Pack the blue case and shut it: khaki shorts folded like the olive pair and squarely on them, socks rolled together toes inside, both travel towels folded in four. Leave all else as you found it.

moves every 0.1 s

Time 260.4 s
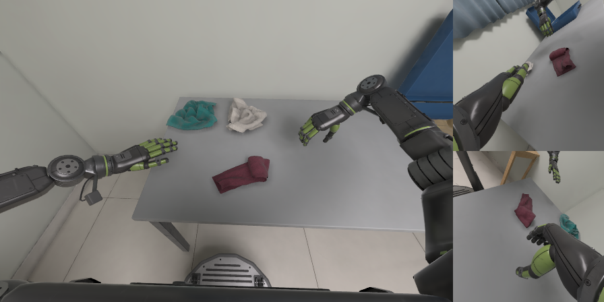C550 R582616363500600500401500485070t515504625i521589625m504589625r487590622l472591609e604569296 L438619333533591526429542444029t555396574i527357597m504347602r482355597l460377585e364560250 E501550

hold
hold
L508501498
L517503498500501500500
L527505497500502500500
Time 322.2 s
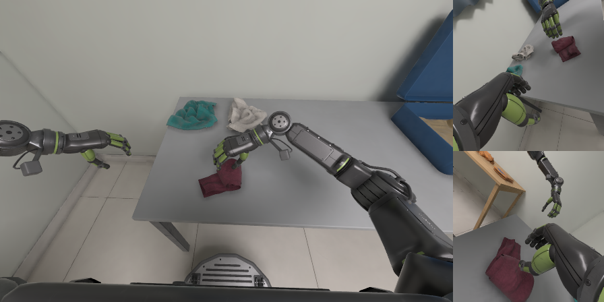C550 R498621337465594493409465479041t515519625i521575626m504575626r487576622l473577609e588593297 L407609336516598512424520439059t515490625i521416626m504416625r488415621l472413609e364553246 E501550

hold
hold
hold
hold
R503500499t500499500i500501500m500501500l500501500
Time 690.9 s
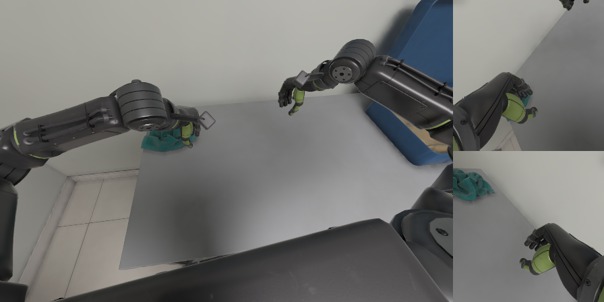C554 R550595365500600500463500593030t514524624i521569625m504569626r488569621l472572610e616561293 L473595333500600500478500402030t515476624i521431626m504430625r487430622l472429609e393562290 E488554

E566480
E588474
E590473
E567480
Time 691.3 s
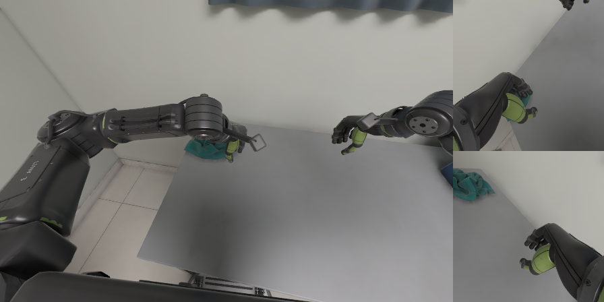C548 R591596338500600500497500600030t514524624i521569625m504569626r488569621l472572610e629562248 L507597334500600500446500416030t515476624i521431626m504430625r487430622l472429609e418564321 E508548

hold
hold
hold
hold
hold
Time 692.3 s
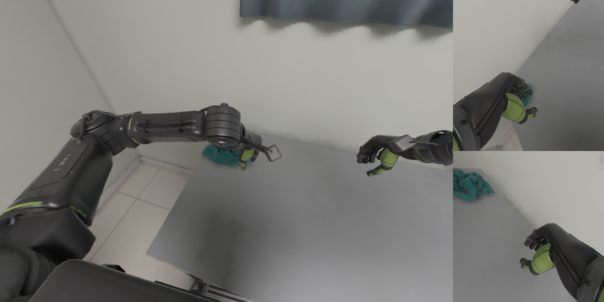C547 R599597329500600500505500600030t514524624i521569625m504569626r488569621l472572610e629563236 L513599335500600500441500419030t515476624i521431626m504430625r487430622l472429609e423565326 E513547

L472516523500492500500l500499500
L470518526500491500500
L470518526500491500500
L470518526500491500500
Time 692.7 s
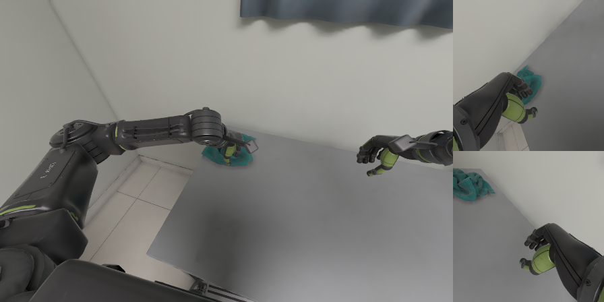C547 R599597329500600500505500600030t514524624i521569625m504569626r488569621l472572610e630563236 L501606346500600500452500412030t515476624i521431626m504430625r487430622l472428609e413569322 E513547

L470518526501491500500i500499500r500499500
L470518526501490500500e482502490
L470518526500490500500
L470517526500491500500
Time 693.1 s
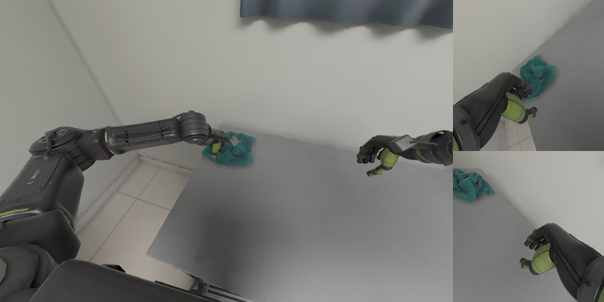C547 R599597329500600500505500600030t514524624i521569625m504569626r488569621l472572610e630563236 L489614358500600500466500406031t515476624i521430626m504430625r487429622l472428609e405571317 E513547

L470518526500491500500
L471517526501491500500
L471518525501491500500
L471518525500491500500
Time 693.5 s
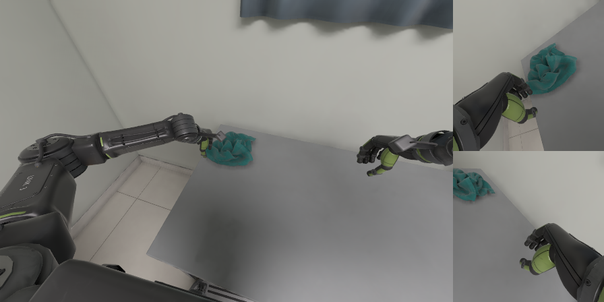C547 R599597329500600500505500600030t514524624i521569625m504569626r488569621l472572610e630563236 L475624370500600500480500402031t515476624i521430626m504430625r487429622l472428609e400573313 E513547

L471517525500491500500
L477513520501492500500
L483510514501494500500
L491504507
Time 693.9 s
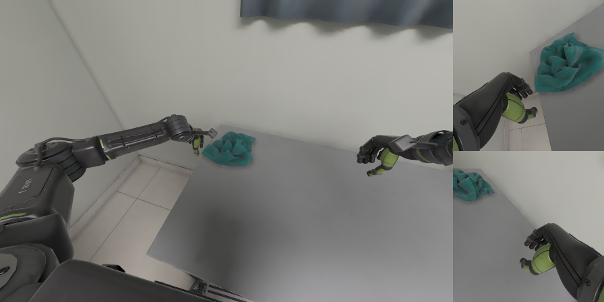C547 R599597329500600500505500600030t514524624i521569625m504569626r488569621l472572610e630563236 L466629379500600500490500400031t515476624i521430626m504430625r487429622l472428609e399575312 E513547

hold
hold
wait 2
L501499499
L502499499
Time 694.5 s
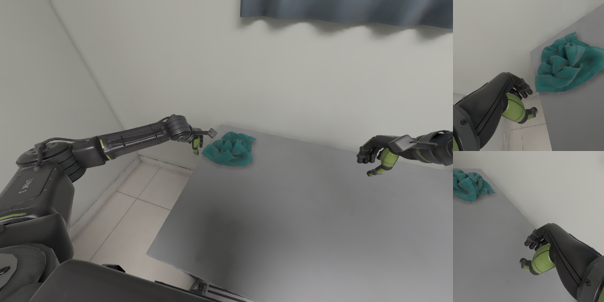C547 R599597329500600500505500600030t514524624i521569625m504569626r488569621l472572610e630563236 L466629379500600500490500400031t515476624i521430626m504430625r487429622l472428609e399575312 E513547

hold
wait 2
R499500499
R499502499e500504501 Le500498502
R499507499e500509501 L499498499e500501502
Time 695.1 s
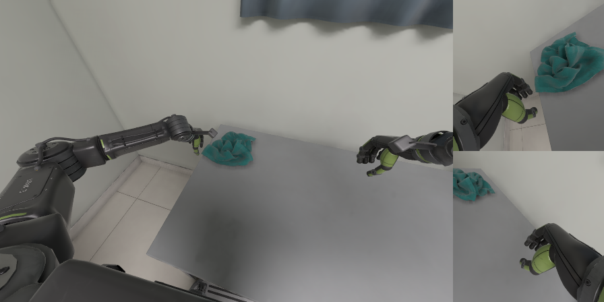C547 R599597329500600500505500600030t514524624i521569625m504569626r488569621l472572610e630563236 L466629379500600500490500400031t515476624i521430626m504430625r487429622l472428609e399574312 E513547

R500511499e500513501 L499498499e500506502
R499513499e500515501 Le500509502
R499515499e500518501 Le500511502
R499517499e500520501 Le500512502
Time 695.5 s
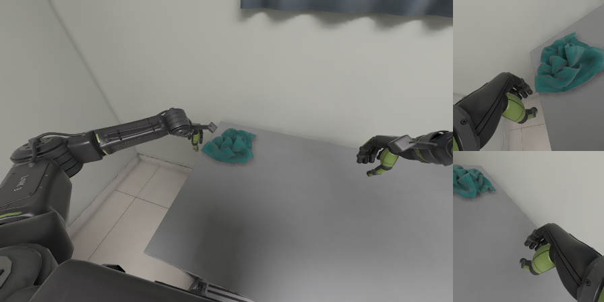C547 R599597329500600500505500600030t514524624i521569625m504569626r488569621l472572610e630563236 L466622379500600500490500400031t515476624i521430626m504430625r487429622l472428609e398572313 E513547

R500518499e500520501 Le500512502
R500517499e500519501 Le501511502
R500515499e500516501 Le501510502
R499512500e500513501 L500499500e501509502
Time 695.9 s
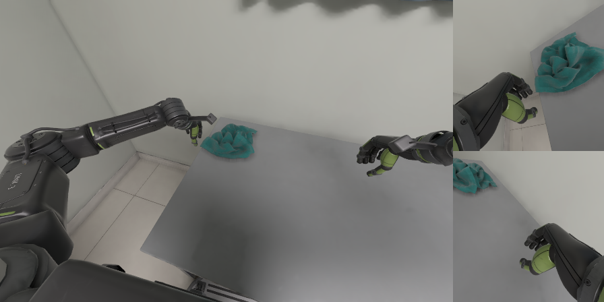C547 R599597329500600500505500600030t514524624i521569625m504569626r488569621l472572610e630563236 L466614379500600500490500400031t515476624i521430626m504430625r487429622l472428609e398569313 E513547

R499508499e500510501 Le502507502
R499505499e500506500
hold
hold
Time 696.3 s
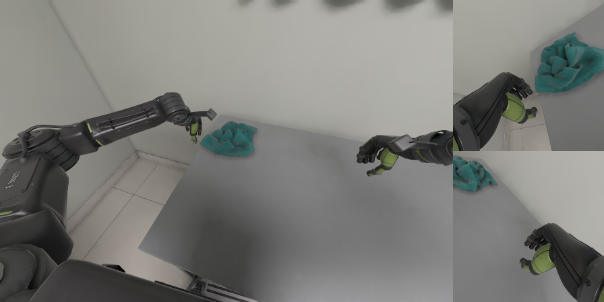C547 R599597329500600500505500600030t514524624i521569625m504569626r488569621l472572610e630563236 L466612379500600500490500400031t515476624i521430626m504430625r487429622l472428609e398568314 E513547

hold
hold
R492499504500499500500 L500500501500501500500
R483500509500497500500t501501500m500499500 L500500502500503500500
R474502516500495500500m500500499 L501500505500505500500
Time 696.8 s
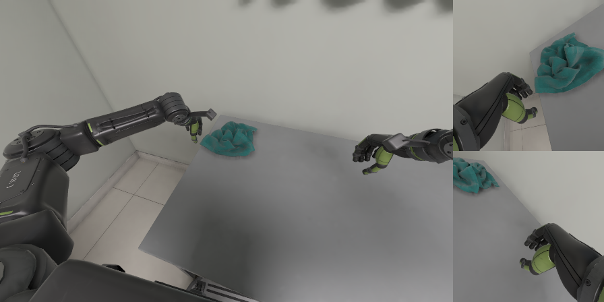C546 R596597331500600500503500600030t515524624i521569625m504569626r488569621l472572610e629564240 L466612380500600500488500401031t515476624i521430626m504430625r487429622l472428609e398568314 E513547

R467504521500495500500t501500500m500499500l500499500 L501500507500506500500i500501500r500501500
R464505523500494500500t500500501 L502501507500506500500
R464506523500494500500t500499500m500501500r500499500 L502502507500506500500t501498500i500501500l500501500
R465506523500494500500t500505499i500497499m500499499 L502503507500507500500t500499500m500501500
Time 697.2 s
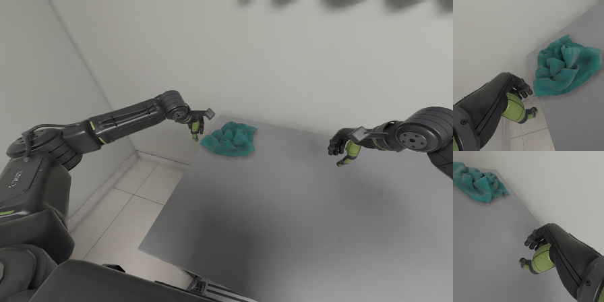C547 R584599340500600500496500600029t515524625i521569625m504568625r488569621l472571610e624568254 L467613382500600500481500402030t515476624i521431626m504430625r487430622l472428609e399568314 E513547

R465507523501494500500t500502500i501500500m500499500 L502503507500507500500t500499500i500501500m500500501r500501500
R466509523501493500500i500500501 L502503507500506500500m500501500
R466510523501493500500i500502500m500501500l501499500 L503504507500506500500t500499500i500501500l500501500
R467510523500494500500i500499500m499500500e480505529 L503504507501507500500t500499500
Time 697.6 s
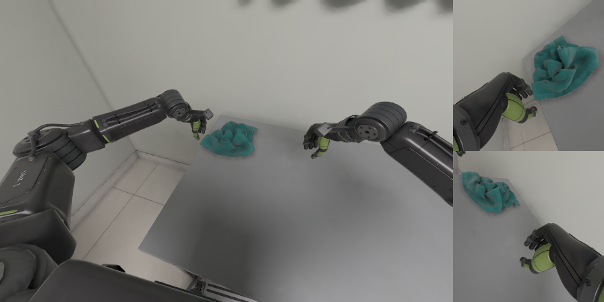C547 R567604351500600500485500599027t515526624i521569626m504568625r488569621l472571610e616573268 L469615386500600500470499405028t515475624i521432626m504431625r487431622l472429609e401569315 E513547

R467511524500494500500m500499500r500499500 L503505508501507500500i500501500
R468510524501494500500m500499500 L503505508500507499500m500501500
R468512524501493500500 L504506508500507499500m500500501r500501500l500501500
R469513524501494500500 L503506508500506500500m500501500
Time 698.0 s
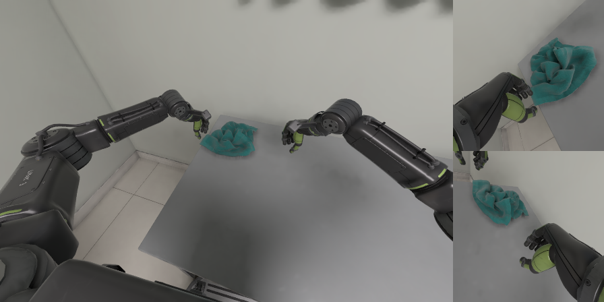C547 R553609362501600499475501597026t515526625i521568625m504567625r488568621l473570610e606575280 L470617390500600500460500408027t515474624i521433626m504432625r487431622l472430609e403570316 E513547

R469514524501494501500 L504506508500506500500
R471516524500494501500 L504507507500506500500
R472517524500494500500 L504508508501506500500
R472518523501494500500 L504510508501506500500
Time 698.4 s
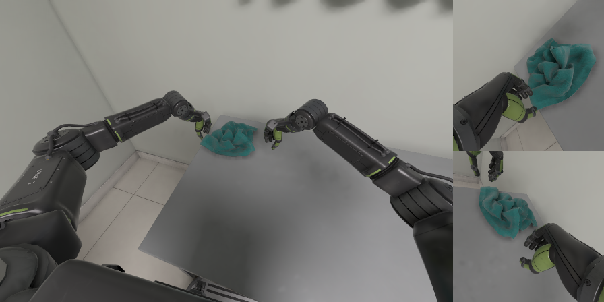C547 R541615371500600499468501595026t515526625i521568625m504567625r488568621l473570610e593577290 L471620393500600499453500412026t515474624i521433626m504432625r487432622l472430609e407571318 E513547

R472519523501494500500 L505511508500506500500
R473521524501495500500 L505513508500505500500
R475520523501495500500 L505513508500505500500
R480517519501495500500 L504511506500504500500
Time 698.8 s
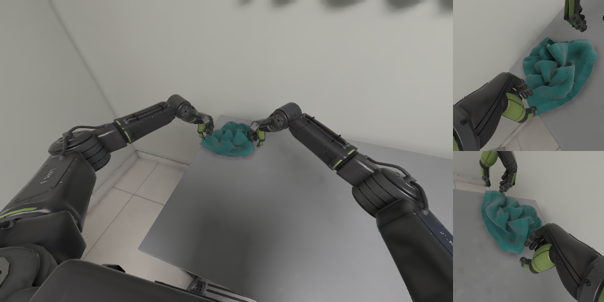C547 R529625382500600499460501591026t515526625i521568625m504567625r488568621l473570610e578579297 L473626397500600500445500416026t515474624i521433626m504432625r487432622l472430609e412574319 E513547

R486512513 L504508504501503500500
R494505506501499501500 L503503501501502500500
L501500499
hold
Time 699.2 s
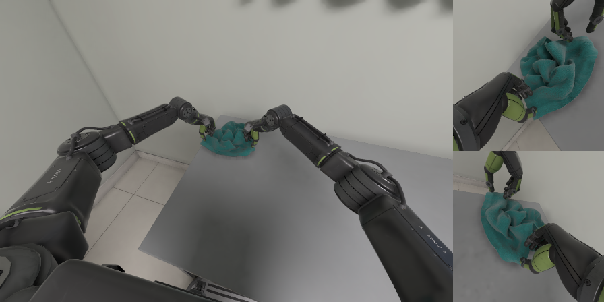C547 R524629387500600500456500590026t515526625i521568625m504567625r488568621l473570610e571580298 L475630399500600500442500419026t515474624i521433626m504432625r487432622l472430609e414575320 E513547

hold
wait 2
R501499498
R503499498
hold
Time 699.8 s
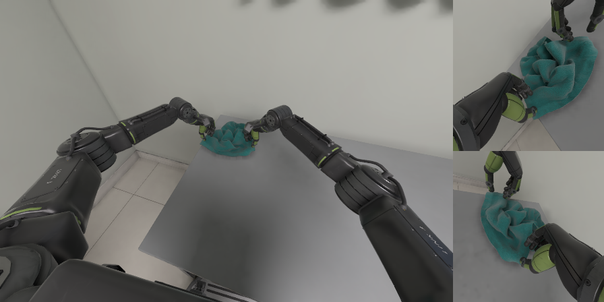C547 R524629387500600500456500590026t515526625i521568625m504567625r488568621l473570610e572580298 L474630399500600500442500419026t515474624i521433626m504432625r487432622l472430609e414575320 E513547

hold
hold
R498502504 L500501500
R496505508 L500505501
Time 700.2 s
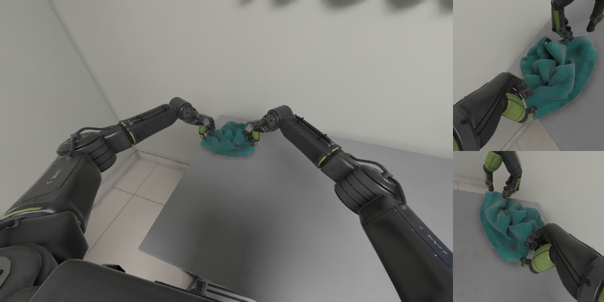C547 R525630387500600500456500590026t515526625i521568625m504567625r488568621l473570610e570580299 L474630399500600500442500419026t515474624i521433626m504432625r487432622l472430609e414575320 E513547

R495509508 L500508501
R497512505 L500510500
R499514501 L501510498
R501512499 L502508498e504502501
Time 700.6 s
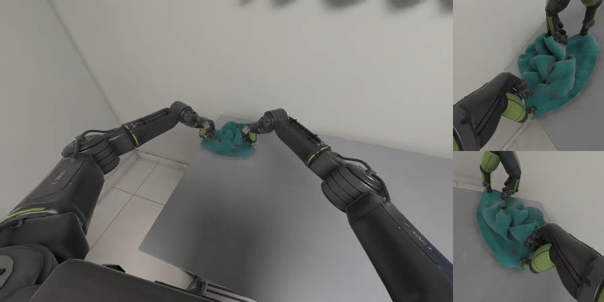C547 R523635390500600500456500590026t515526625i521567625m504567625r488568621l473570610e564580300 L474634400500600500442500419026t515474624i521433626m504432625r487432622l472430609e415577320 E513547

R501507499 L501504499e503498502
Le503499502
R500500498
Li500499500m500499501
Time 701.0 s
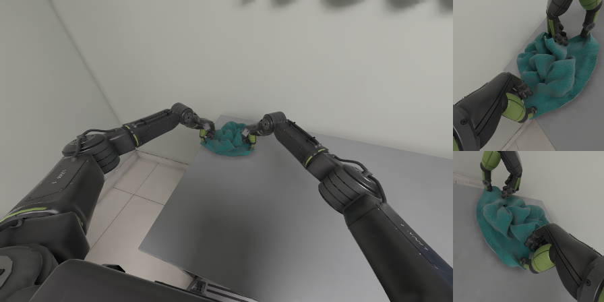C547 R523637391500600500456500590026t515526625i521567625m504567625r488568621l473570610e563581300 L474635400500600500442500419025t515474624i521433625m504433625r487432622l472430609e415577320 E513547

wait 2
R501500499 L500501498
R501501499 Lm500498501
R501502499 L500502498i500498500
R501502498m500501501
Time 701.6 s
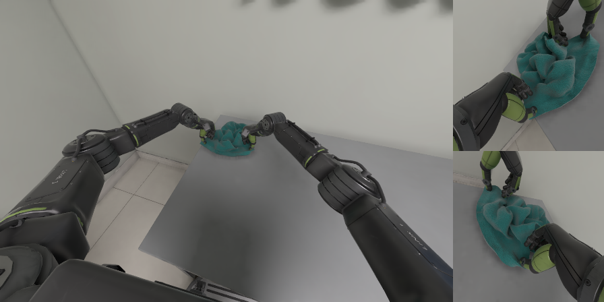C547 R523638391500600500456500590026t515526625i521567625m504567625r488568621l473570610e563581300 L474636400500600501442501419026t515474624i521433625m504433625r487432622l472430609e415577320 E513547

Ri499500500
R501502498 Li500499501m500498501
hold
hold
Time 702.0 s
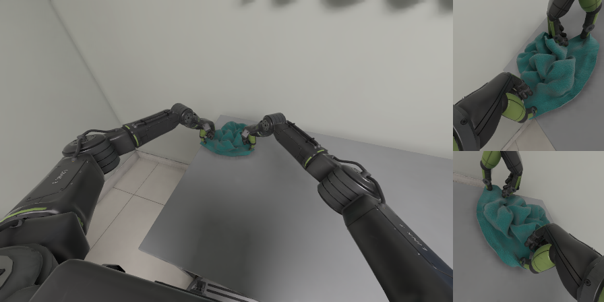C547 R523638391500600500456500590026t515526624i521567625m504568626r488568621l473570610e563581300 L474636401500600501442501419026t515474624i521433626m504433625r487432622l472430609e415577321 E513547

hold
Lm500498501
Ri501500500
L501503498i500498500m500497501
R501502499
hold
Rm500500499 L500502498
R501503498t500504499i500499500m500499499r500494500l500494500 Lt500496499i500501500m500501500r500506500l500506500
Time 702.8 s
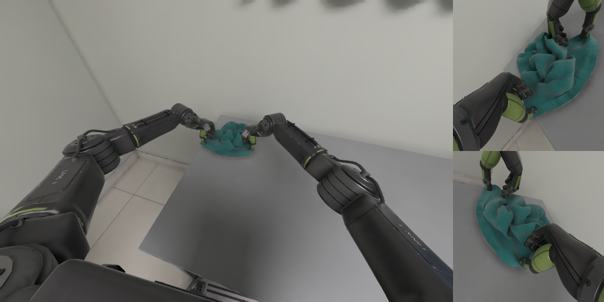C547 R523638391500600500456500590025t515526624i521567625m504567625r488567621l473570610e562581300 L474636401500600501442501419026t515474624i521433625m504433625r487432622l472430609e415577321 E513547

Rt501510498i500496499m500497499 Lt501488497i500505499m500503499
R501502498t501515496i499493498m500496499 L500503498t502482495i500509498m500505499
R501502498t501515495i499492498m500496499 L500503498t502484495i500509498m500505499
Rt502516494i500491498m500495499r500499500l500498500 Lt501484494i500510497m500506499r500502500l500502500
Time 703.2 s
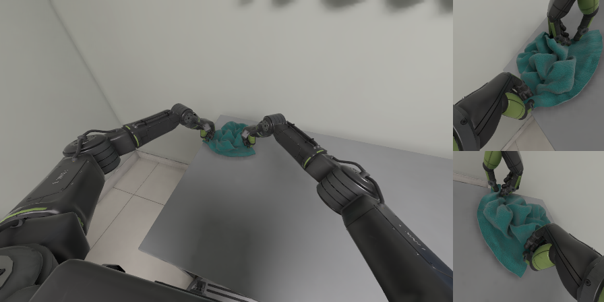C547 R523639391500600500456500590003t516543620i520559623m504563623r488562621l473564610e562582300 L474636401500600501442501419003t517457620i521439624m504438624r487438622l472436609e415577320 E513547

R501501498t501510497r500498500 Lt500491497r500503500l500502500
R501501498t498486505i501505502m500501502r500501500l500501500 Lt501490496i499509497m500504499l500502500
R501501498t499491504i500502501m500502502r500498500l500498500 Lt501491497i499509498r500502500l500502500
R501502498t499488504i500503502m500501502r500501500l500500499 L500503498t501487495i499511497m500505499r500502500l500502500
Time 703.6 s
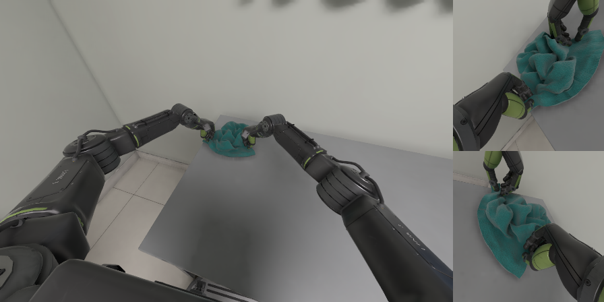C547 R523639391500600500456500590006t515538622i521559624m504560624r488561621l473563610e562582300 L474636401500600501442501419001t516456620i521440624m504440624r487441622l472439609e415577320 E513547

Rt500501500i500501500m500502501r500497500l500497500 Ll501502500
Rt501510497i500497499m500499500 Lt501488496r500502500l501503500
Rt501513496i500495499l500497500 Lt501492497i500509497r500502500
Rt502517493i499492497m500497499 Lt501489496i500511497m501505499
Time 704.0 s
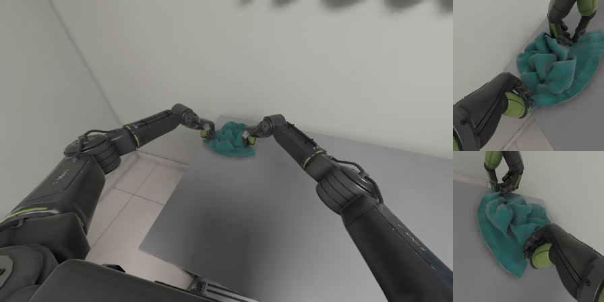C547 R523640391500600500456499590000t516545621i521557624m504559624r488558621l473560609e562582300 L474636401501600501442501419001t516456621i520440625m504440624r487443622l473442609e416577321 E513547

R501503498t502514494i499492497m500496499r500499500 Lt501490496
Rt502510496r500498500l500499500 Lr500501500l500501500
Rt502507497i500494498l500499500 Lt500491497i500510497
Rt500490504i500504501m500504502 L499503497499500501500t501485493i499513495m500506497r500501500
R501503498t501499501i500499500m500502501 Lt501484493m500507498r500501500l500501500
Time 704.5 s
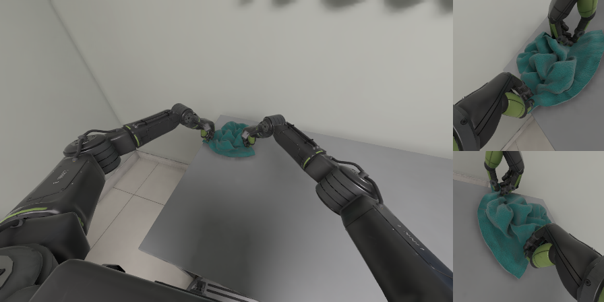C547 R523640391500600500456499590000t515545621i521557623m504557623r488556621l472558609e562582300 L474636401500600501442501419001t516457621i520440625m504441624r487445622l473443609e416577321 E513547

Rt502508497i500495499m500499501
Rt502513494i500493498m500498500
Rt502516492i499491496m500497499r500499500l500499500 Lt502482492i500515495m500507497r500501500
R501503498t503516492i499490496m500497499
Rl500499500 Ll500501500
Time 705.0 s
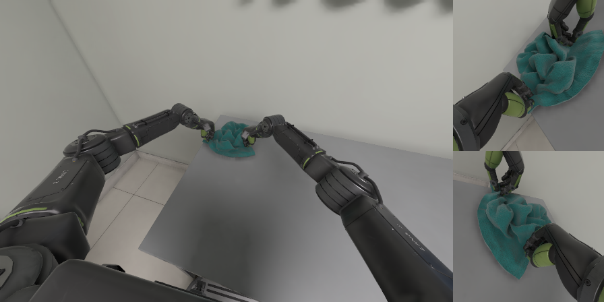C547 R523640391499600500456499590000t515550620i521556624m504555623r488555621l472557609e562582300 L474636401500600501442501419000t516456622i521440626m504442625r487446622l473444609e416577321 E513547

Lt502481491i500516494m500508497r500501500
hold
Rr500499500
Rm500497499 Lm501508497l500501500
hold
hold
Rl500499500
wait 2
R501501498t503514493
R501500498t503513494i500490497
R501499498t502507497i500493498m500499500r500501500l500501500 Li498516494
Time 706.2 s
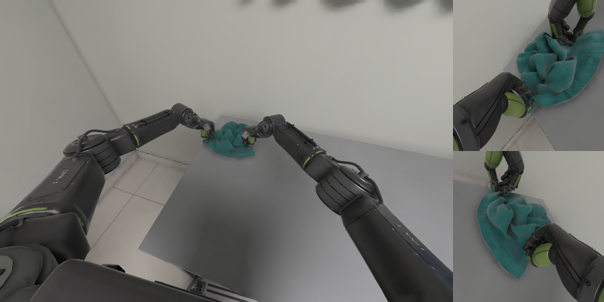C547 R523640391500600500456500590000t515550620i521557624m504555623r488555621l472556609e562582300 L474636401500600501442501419000t517456622i522440626m504442625r487447622l473446609e416577321 E513547

R501497498t501492502i500501500m500504501r500505500l500506500
R501495498t500483504i500505501m500507502r500508500l500507500
R501494498t500482504i500507501m500508502r500508500l500508500
R500494498500501500500t500486502i500508501m500507501r500507500l500507500 Lr500501500
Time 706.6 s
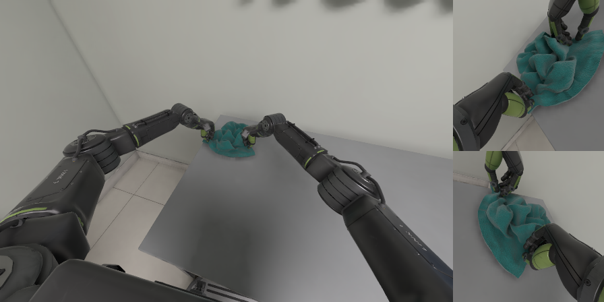C547 R523638391500600500456500590011t515535624i521561625m504561625r488562621l472563609e563582300 L474636401500600501442501419000t517456622i521440626m504442625r487447622l473446609e415577320 E513547

R500494498500503499500t500492501m500505501r500505500l500505500
R499493497500504500500t500494500i500505500m500505500r500505500l500505500
R499493497500504500500t500495500i500504500m500505500r500505500l500505500e504495501
R498495496499504500500t500494500i500505500m500506500r500505500l500506500
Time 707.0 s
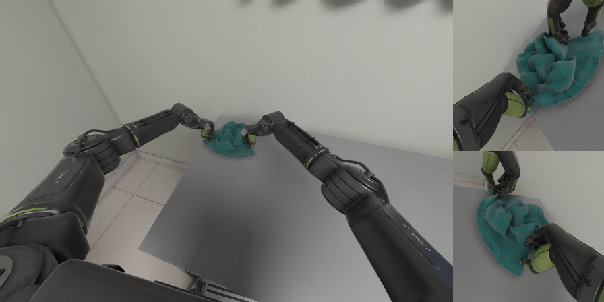C547 R522636390500600500460500592027t515526624i521568625m504568625r488569621l472571609e565581300 L474636401500600501442501419000t517456622i521440626m504442625r487448622l473446609e415577320 E513547

R498495496500504500500t500495500i500505500m500505500r500504500
R499497495500504500500t500496500m500504500r500503500l500503500
R499498494500504500500
R498499493500504500500
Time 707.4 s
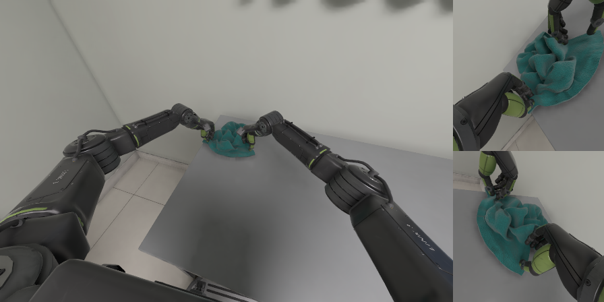C547 R521635388500600500466501594037t515521624i521573625m504573625r488573621l472575609e567581299 L474636401500600501442501419000t517456622i521440626m504442625r487448622l473446609e415577320 E513547

R498500492500504500500
R499501494500504500500
R499503496499503500500
R499504498 Lt502480491
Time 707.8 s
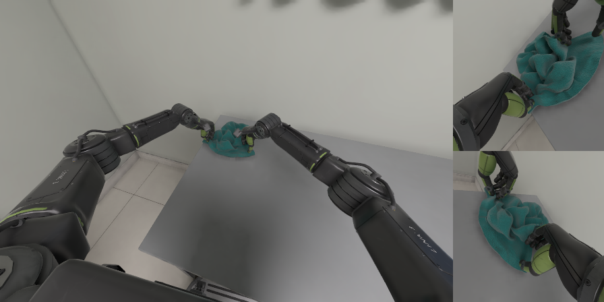C547 R521636386500600499471501596037t515521624i521573625m504574625r488573621l472575609e568582299 L474636401500600501442501419000t517456622i521440626m504442625r487448622l473446609e415577320 E513547

R500505499500500500500
R501505499 Li499517494
R501504499
L500504498
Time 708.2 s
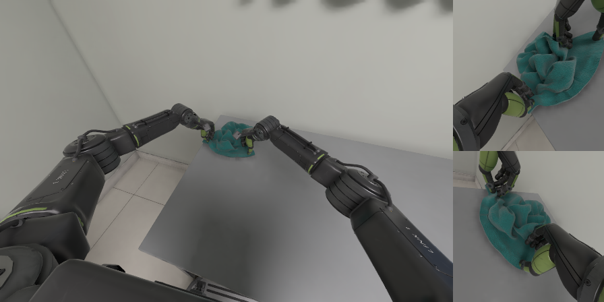C547 R521639386501600499471501596038t515521624i521573625m504574625r488573621l472575609e567583299 L474636401500600501442501419000t517456622i522440626m504442625r487448622l473446609e415577320 E513547

R501500499 Lm500509496l500501500
Lt501479490
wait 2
Lr500501500
hold
R501501499
R501502499
